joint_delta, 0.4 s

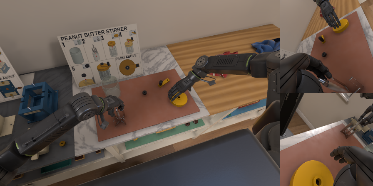R joints 75 61 -117 75 140 -57 -117, 423 -348 57, 0 1 -100, -21 98 1, 81, tips 13 -24 95, 18 102 96, 3 103 97, -11 103 94, -24 99 77. L joints 36 34 -65 119 39 -65 14, 395 4 127, 0 0 -100, -53 85 0, 26, tips 13 -20 105, 20 -59 105, 5 -59 105, -9 -34 56, -18 -33 50. Torso joints 882. Base. Head -17 57. Camera 121 -21 678, 52 -16 -84, -29 -96 0

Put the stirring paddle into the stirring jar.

R500500500500500500500500t500500500i500500499m500501500l500501499 L498500499499497503500491t500495500i500504500m500505500r500500500l501500500 B500500500
